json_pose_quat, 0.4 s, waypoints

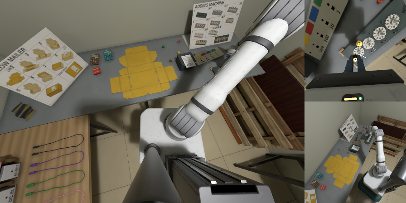R 515 -414 93, -1 2 -100, -45 -90 -1, 11. Base. Camera -20 149 696, 36 -1 -93, -1 -100 0
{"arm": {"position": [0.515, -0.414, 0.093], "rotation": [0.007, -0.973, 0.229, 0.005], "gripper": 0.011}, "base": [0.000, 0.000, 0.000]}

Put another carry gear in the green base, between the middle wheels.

{"arm": {"position": [0.544, -0.486, 0.083], "rotation": [0.005, -0.974, 0.227, 0.004], "gripper": 0.000}}
